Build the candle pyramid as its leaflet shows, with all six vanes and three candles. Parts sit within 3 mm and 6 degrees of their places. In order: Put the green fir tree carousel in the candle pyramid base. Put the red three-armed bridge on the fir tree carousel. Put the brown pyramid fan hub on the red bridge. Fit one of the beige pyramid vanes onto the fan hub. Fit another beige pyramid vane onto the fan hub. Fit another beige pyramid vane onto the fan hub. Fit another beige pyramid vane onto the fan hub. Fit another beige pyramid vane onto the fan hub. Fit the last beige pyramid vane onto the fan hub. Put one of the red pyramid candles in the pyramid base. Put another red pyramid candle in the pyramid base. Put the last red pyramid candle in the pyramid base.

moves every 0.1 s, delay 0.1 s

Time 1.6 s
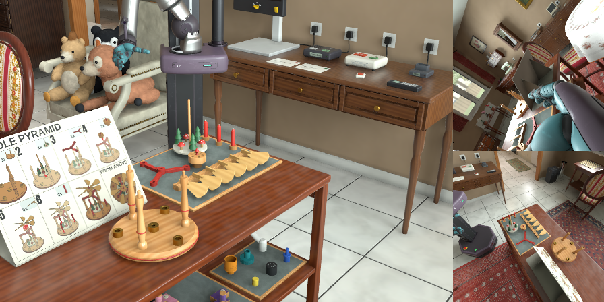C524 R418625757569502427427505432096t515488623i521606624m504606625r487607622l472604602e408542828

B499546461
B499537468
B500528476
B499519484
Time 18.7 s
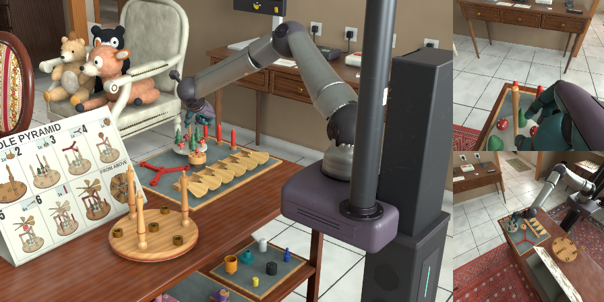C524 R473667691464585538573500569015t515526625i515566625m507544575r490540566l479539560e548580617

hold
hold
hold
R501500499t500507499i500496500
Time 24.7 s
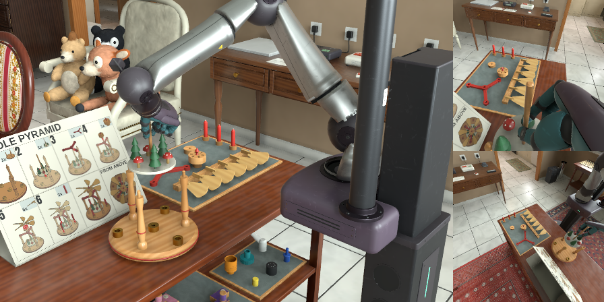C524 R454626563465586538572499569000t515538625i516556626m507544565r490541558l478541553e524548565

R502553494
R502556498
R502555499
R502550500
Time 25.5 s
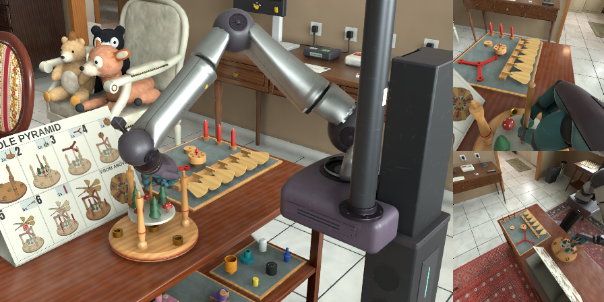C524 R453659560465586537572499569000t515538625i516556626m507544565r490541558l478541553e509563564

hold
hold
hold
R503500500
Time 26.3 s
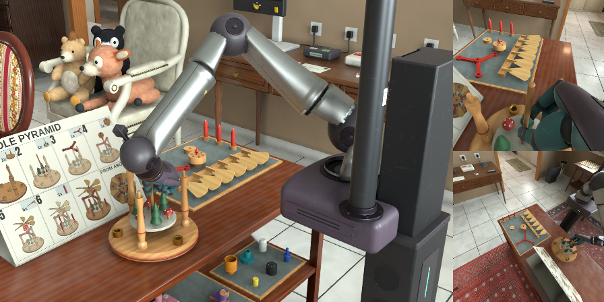C524 R454662560465586537572499569000t515538625i516556626m507544565r490541558l478541553e508565564

R502508499
R502508499
R502507499
R502505500
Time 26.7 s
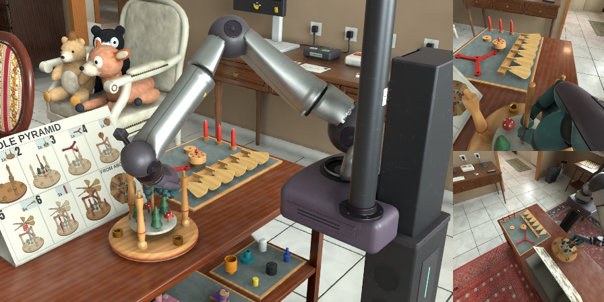C524 R454665560465586537572499569000t515538625i516556626m507544565r490541558l478541553e507566564

hold
hold
hold
hold
hold
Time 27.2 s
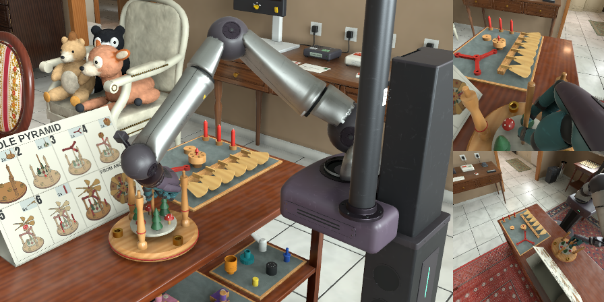C524 R454666560465586537572499569000t515538625i516556626m507544565r490541558l478541553e506567564

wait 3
Rt501503499i501496499
Rt501500500i500499500
Rt500498500i500502500
R502501500t500496500i499504500
Rt500490499i499511499m500500502r500500502l500500502
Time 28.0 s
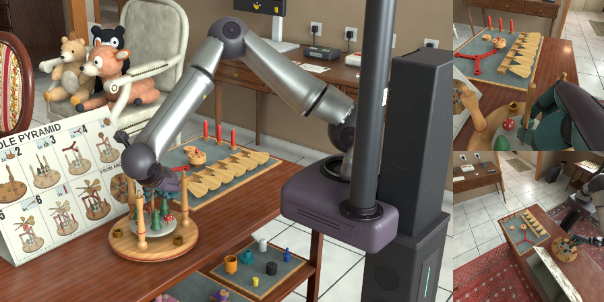C524 R454666560465586537572499569000t515536625i516558626m507544565r490541558l478541553e506567564

Rt500490500m500501504r500498503
Rt500493500i500506500m500500504r500499506l501497503
R502500499i500502500m499501504l501498503
R503497498m500500502l501499503
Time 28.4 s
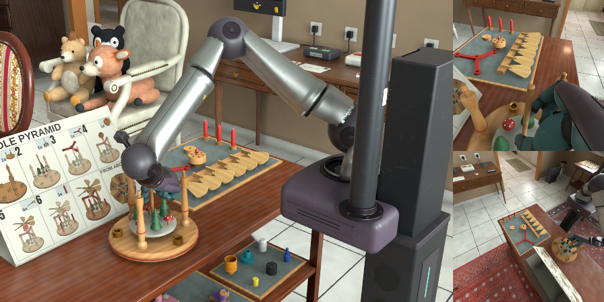C524 R454666561465586537572499569015t515526624i515568625m507545569r491540562l479539556e506567564

R505491496m500500502r500500502l500500502
R507481493m500500502r500500502l500500502
R510469491
R512456489m500500502l500500501
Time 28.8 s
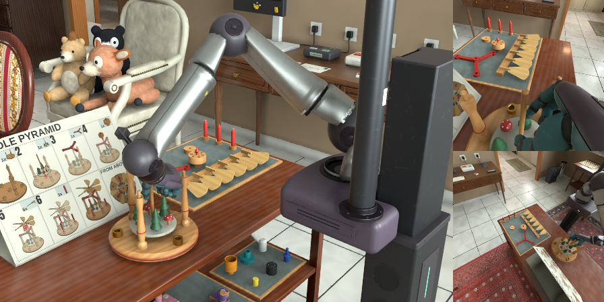C524 R456662559465586537572499569016t515526624i515568625m506545571r491540565l479539558e508565564

R514445490l500500501
R519444494500499499500t500498500i500502500
R528450501499498499500m500499501
R535461511498497498500t500498500
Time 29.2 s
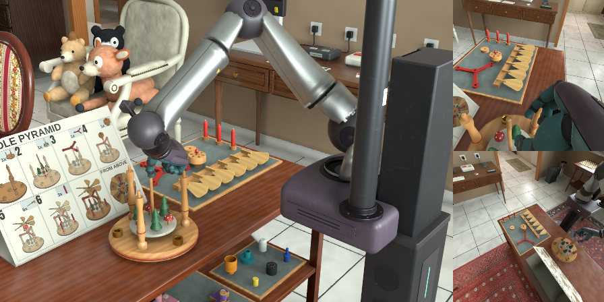C524 R460644557465586537572499570017t515525625i515569625m507544573r491540566l479539559e516555563

R536472525497496497500m500499501
R531482539496493496500
R524488553496491495500e542485527
R517493563496490495500
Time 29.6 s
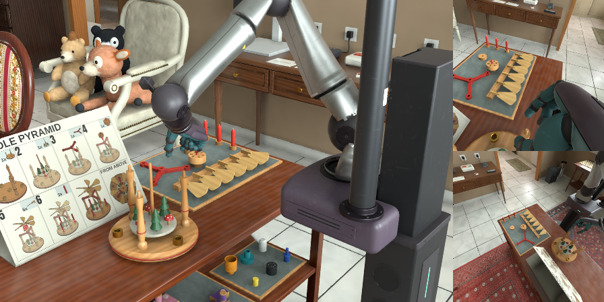C524 R471635566466589531567500574018t515524624i515570625m507543574r491540566l479539560e532543566

R511496568496489495500
R506499570496488495500
R503501570496487495500
R501506569497486495500
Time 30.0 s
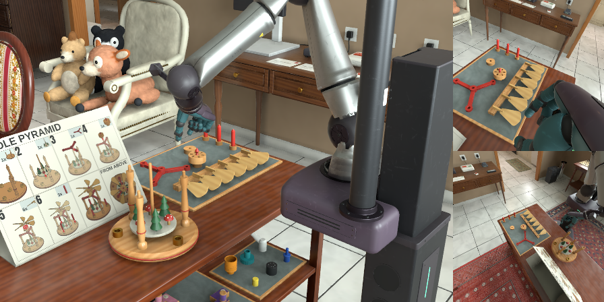C524 R474634589468592522557500582018t515524624i515570625m507543574r491540566l479539560e548538573

R498511568497485495500
R496518567498483495500
R494524565498480495500
R492530562498479495500
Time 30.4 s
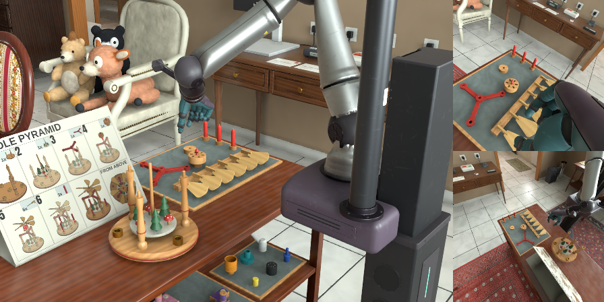C524 R472638611471595513541499591018t515524624i515570625m507543574r491540566l479539560e554539580

R490534557498478495500
R488538552499477495500
R487541548499476495500
R486543544500476495500
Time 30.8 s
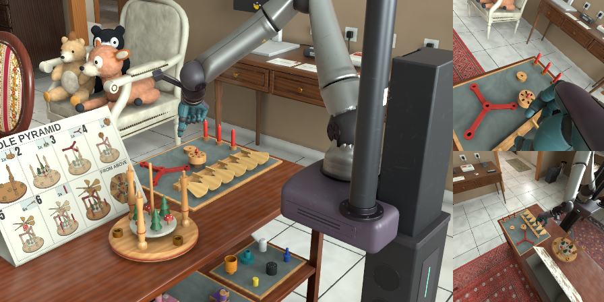C524 R469649631476597504516500599018t515524624i515570625m507543574r491540566l479539560e555546592

R486544542500477496500
R486545541500477496500
R485545541501477496500
R485546537501478496500
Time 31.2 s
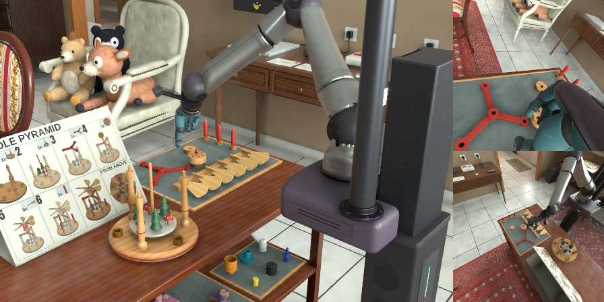C524 R464664645482598497488501599018t515524624i515570625m507543574r491540566l479539560e553557604

R486546530501482497500e482560534
R489543519501487498500e481554527
R492535509e481545519
R495523501501497500500
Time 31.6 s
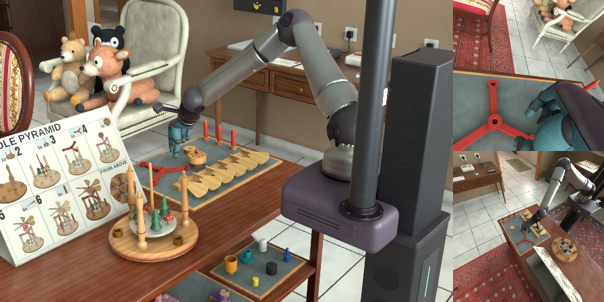C524 R459678655487599495468501595018t515524624i515570625m507543574r491540566l479539560e551571613

R497512498501499500500
hold
hold
hold
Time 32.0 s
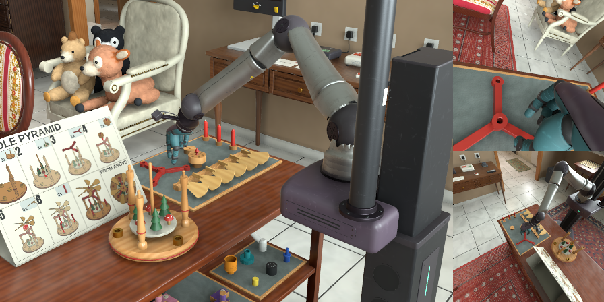C524 R458683655487599495466500594018t515524624i515570625m507543574r491540566l479539560e548575615

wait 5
R500504498
R498509497
R496517496
R496521496
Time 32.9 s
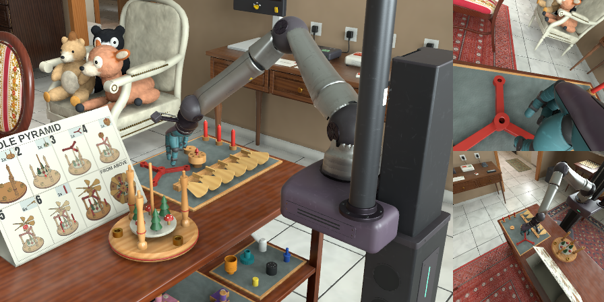C524 R457684655487599495467500594018t515524624i515570625m507543574r491540566l479539560e547576615

R497520496
R498515497
R500509498
hold
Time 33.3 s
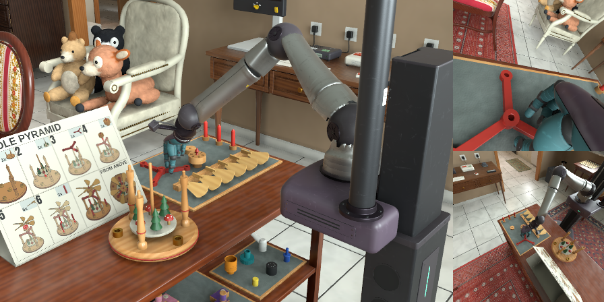C524 R456691654487599495467501594018t515524624i515570625m507543574r491540566l479539560e544580616

hold
R502501498t500506500i500496500
hold
Ri500496500
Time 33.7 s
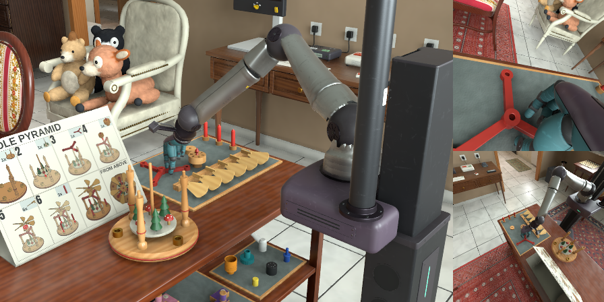C524 R456691655487599495467500594014t515526625i515568625m507543574r491540566l479539560e544581616

Rt500505500i500496500
Rt500504500i500496500
Rt500504500i500496500
Rt500505500i500495500
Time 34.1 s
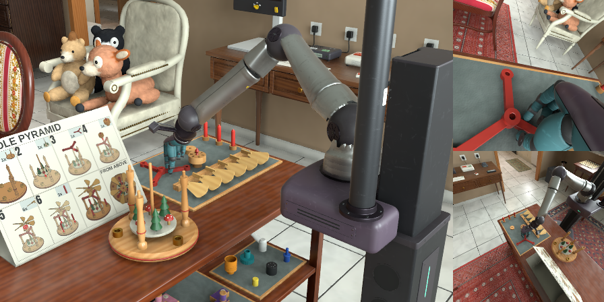C524 R456691654487599495467500594006t515532625i516563625m507543574r491540566l479539560e544581616

Rt500505500i500495500
Rt500501500i500497500
Rt501506498i501494498m500500499l500500499
Rt501513495i502488495m500500497r500500497l501500498
Rt502518493i503484493l501500497
Ri503485494m500500497r500500497
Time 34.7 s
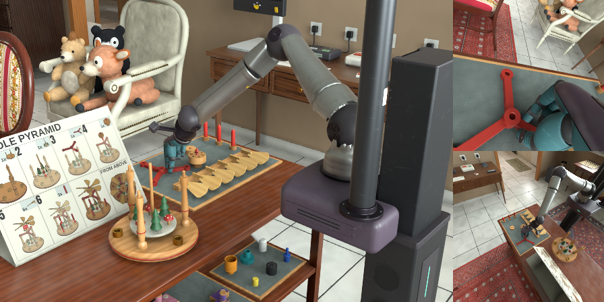C524 R456691654487599495467500594001t515535624i516559625m507543573r491540565l479539559e544581616

Ri503484494m500500497r499500497l501500497
Rm500500497
Rm500500497r500500497l500500498
Rm500500497r500501497l500500498
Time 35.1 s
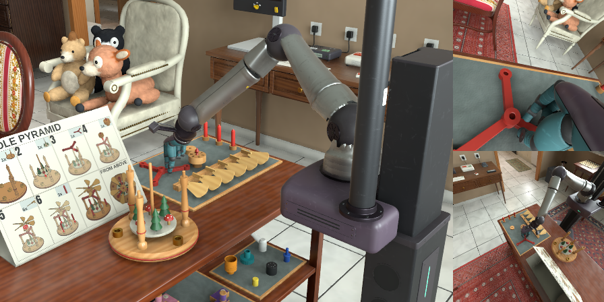C524 R456691654487599495467500594000t515536624i516559625m507544569r490540561l479539555e544581616

hold
Rm500500497r500501498l500501498
R500497498
R498492497
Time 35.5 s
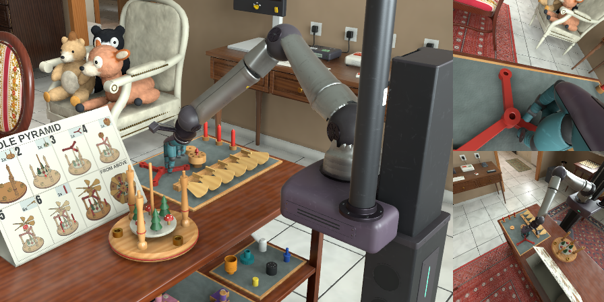C524 R456691654487599495467500594000t515536624i516559625m507544566r490541558l479539553e544581616

R497480496m500501498r499501499l500501499
R498467496
R499457492
R501454484500500501500r500501499l500501499
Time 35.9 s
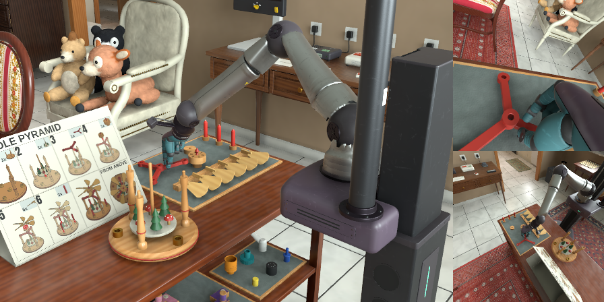C524 R454686654487599495467500594001t515536624i516559625m507545563r490542557l478541552e544577615

R502455472
R504456461500501502500
R504456453499501502500
R504457449499502502500
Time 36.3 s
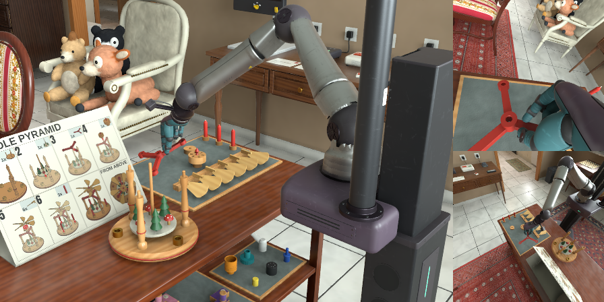C524 R455670646486599495467500594001t515536624i516559625m507545563r490543556l478542551e549566609

R504457448
R504458446499501502500e502482484
R504459445499501502500
R505461444499501502500
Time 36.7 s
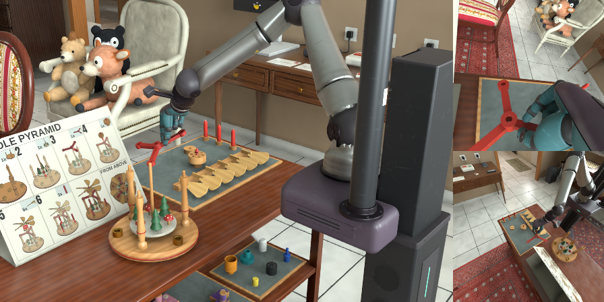C524 R456655629484599495469500595001t515536624i516559625m507545563r490543556l478542551e552553600

R505464442499501502500
R505468440499501502500
R505472438499502502500
R505476437
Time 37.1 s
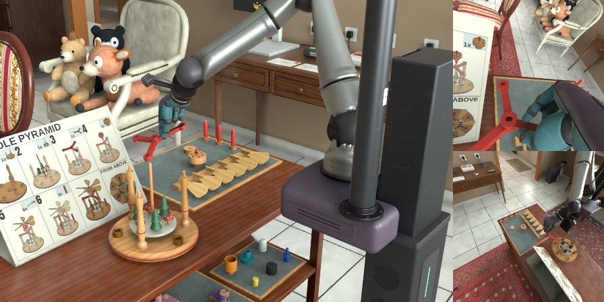C524 R457643610481598494470500595001t515536624i516559625m507545563r490543556l478542551e556544589

R505481435499501502500
R505486433499501502500
R506491433499501502500
R506493434499501502500
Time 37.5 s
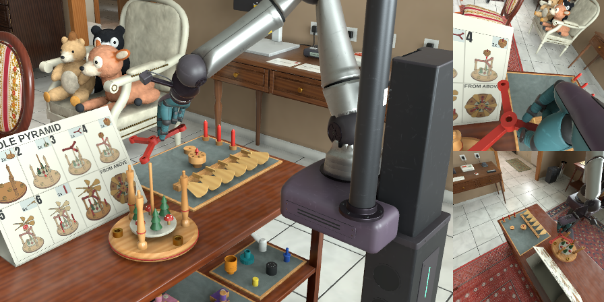C524 R458636588479598494472499596001t515536624i516559625m507545563r490543556l478542551e556538579

R505496440499501502500
R505500450
R504505465
R503511480
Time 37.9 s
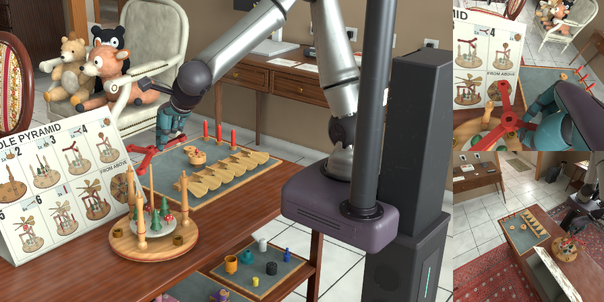C524 R460634568477597494473499596001t515536624i516559625m507545563r490543556l478542551e553536573

R502512491
hold
hold
R503501499t503516494
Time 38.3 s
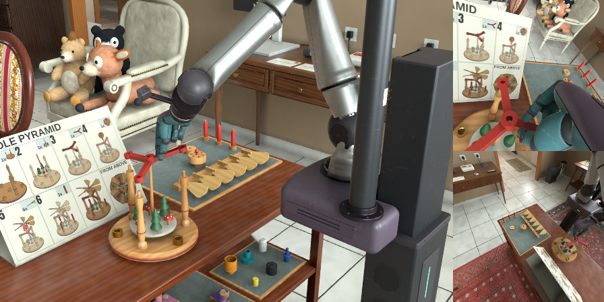C524 R460638563477597494473500596001t515536624i516559625m507545563r490543556l478542551e549537573

hold
hold
hold
hold
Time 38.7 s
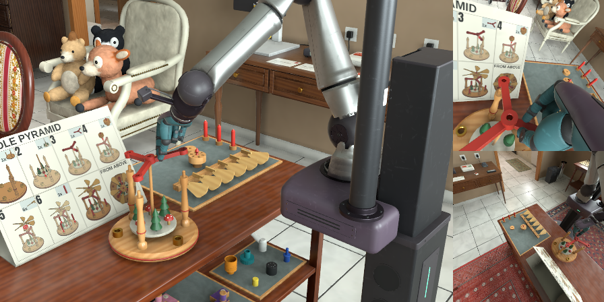C524 R460638562477597494473500596001t516536624i516559625m507545563r490543556l478542551e549537573

hold
R502500500
hold
hold
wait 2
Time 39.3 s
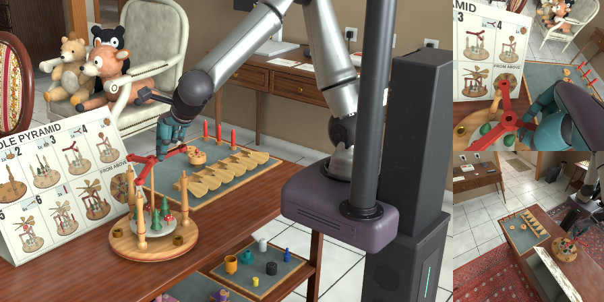C524 R460638563477597494473500596001t516536624i516559625m507545563r490543556l478542551e549537573

R502499500499500503500
R503500500499500506500
R504500500498500511500
R504501500497500515500
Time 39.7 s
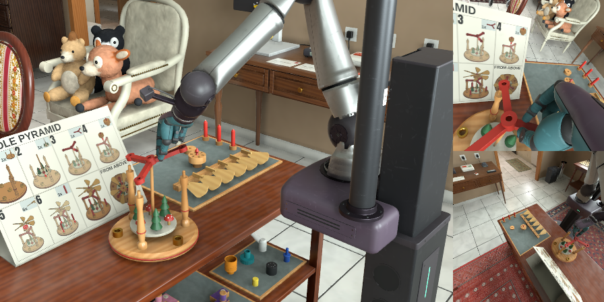C524 R460638563473596493473499596001t516536624i516559625m507545563r490543556l478542551e550537572

R505501500496500517500
R505502499496500517500
R505502499497500515500
R504502498498500511500
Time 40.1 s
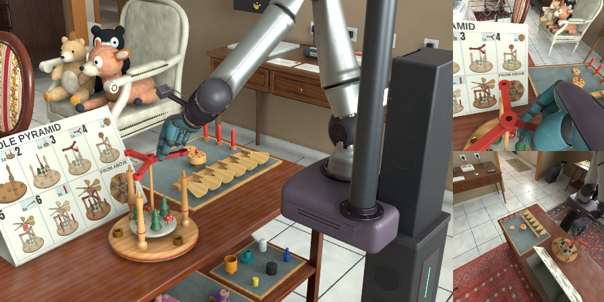C524 R461638563455589489474498596001t516536624i516559625m507545563r490543556l478542551e554535570

R503504499
R502507499499500503500
R502513500e480515524
R502518500
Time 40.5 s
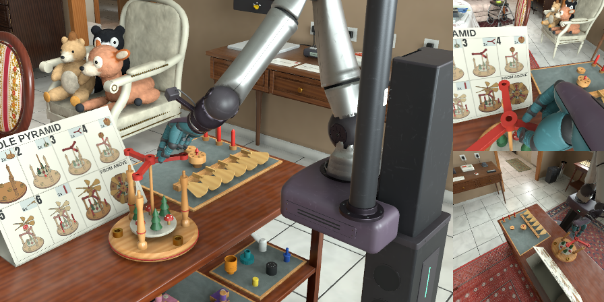C524 R461640563449585488474498596001t516536624i516559625m507545563r490543556l478542551e554535570

R502519499
R502516499
R502510499
hold
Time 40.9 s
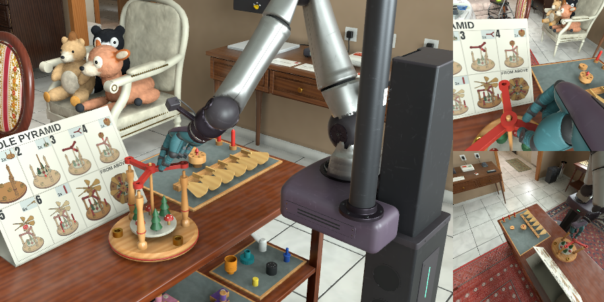C524 R461646563449585488474498596001t516536624i516559625m507545563r490543556l478542551e549538575

hold
hold
R501500499
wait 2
R502500499500499501500
R502502499
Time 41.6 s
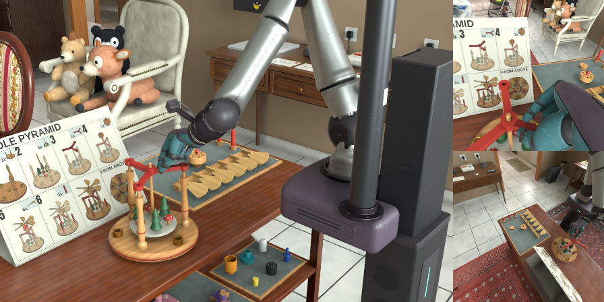C524 R461647563449585488474498596001t516536624i516559625m507545563r490543556l478542551e547539575

R502505499
R501508499
R501511499
R502511499
